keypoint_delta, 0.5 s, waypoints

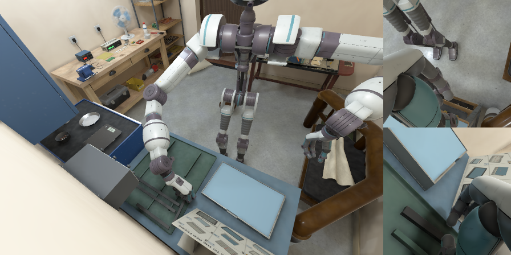R -139 963 338, -7 96 -27, 89 -7 -46, 6, tips 24 39 133, 26 77 136, 9 54 93. L 535 783 454, 7 89 -46, 25 -46 -85, 25, tips 21 -35 153, 30 -81 155, 6 -81 155. Base. Camera 992, -8 74 67, 99 10 0

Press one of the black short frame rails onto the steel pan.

R495503491496499499504498495t501499500i500500500m500500499 L500500501499502503501498495t500500500m500500500 B500500500
